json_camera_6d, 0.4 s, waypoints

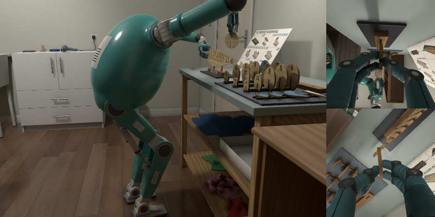R 355 -395 1450, 5 95 31, 54 -29 79, 0, tips 0 -8 145, 12 9 146, -12 9 146. L 299 -353 1866, 13 66 -74, 99 -5 13, 0, tips 0 9 145, 12 -8 146, -12 -8 146. Base. Camera 1017, -1 -97 -24
{"right": {"position": [0.355, -0.395, 1.450], "rotation": [-0.839, -0.131, 0.528, 0.542, -0.288, 0.790], "gripper": 0.000, "thumb": [0.000, -0.008, 0.145], "index": [0.012, 0.009, 0.146], "middle": [-0.012, 0.009, 0.146]}, "left": {"position": [0.299, -0.353, 1.866], "rotation": [-0.052, 0.746, 0.664, 0.990, -0.048, 0.133], "gripper": 0.000, "thumb": [0.000, 0.009, 0.145], "index": [0.012, -0.008, 0.146], "middle": [-0.012, -0.008, 0.146]}, "base": [0.000, 0.000, 0.000]}

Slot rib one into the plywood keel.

{"right": {"position": [0.332, -0.435, 1.594], "rotation": [-0.966, -0.056, 0.254, 0.258, -0.322, 0.911], "gripper": 0.000, "thumb": [0.000, 0.012, 0.134], "index": [0.012, -0.008, 0.139], "middle": [-0.012, -0.007, 0.139]}, "left": {"position": [0.299, -0.353, 1.866], "rotation": [-0.052, 0.746, 0.664, 0.990, -0.049, 0.133], "gripper": 0.000, "thumb": [0.000, -0.011, 0.134], "index": [0.012, 0.008, 0.139], "middle": [-0.012, 0.008, 0.139]}, "base": [0.000, 0.000, 0.000]}
